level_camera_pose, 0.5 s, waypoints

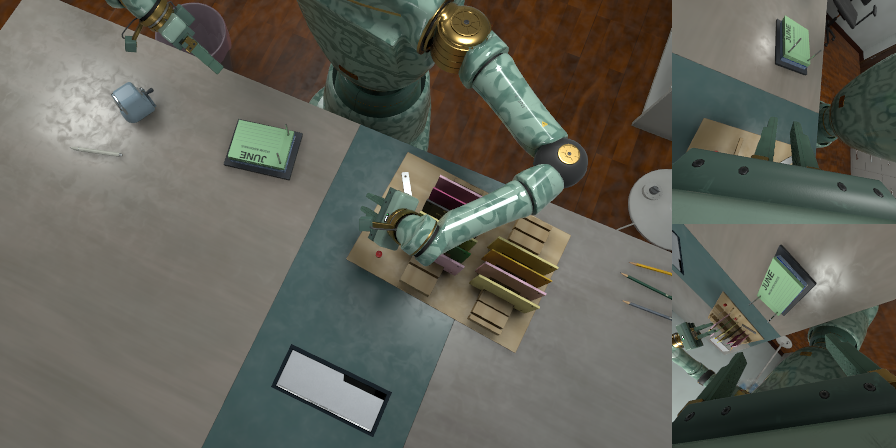R -296 1006 645, 58 77 -26, -46 58 68, 110. L 48 1079 340, -44 71 55, 40 -40 83, 19. Base. Camera 1991, -2 96 26, 100 2 0
R426751411558577474454558568110 L512770335456571555540460583019 B500500500

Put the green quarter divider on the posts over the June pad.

R426751411558577474454557568110 L537771326449578535549493587019
